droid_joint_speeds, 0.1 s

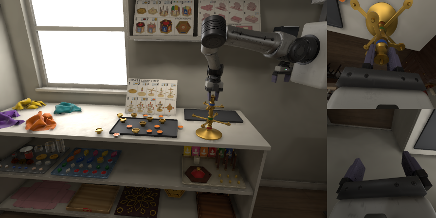R joints 75 40 -82 116 79 -94 75, 454 -149 306, 0 0 -100, 1 100 0, 94. L joints 2 103 -36 130 77 -56 -152, 291 460 246, 1 0 -100, -21 -98 -1, 31. Torso joints 581. Base. Camera -707 966 570, 92 -19 -35, -19 -98 1

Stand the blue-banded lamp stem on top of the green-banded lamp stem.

[0.00, 0.00, 0.00, 0.00, 0.00, 0.00, 0.00, 0.00, -0.01, -0.03, 0.02, -0.02, -0.01, -0.02, -0.02, 0.77, 0.000, 0.000, 0.000, 0.00]
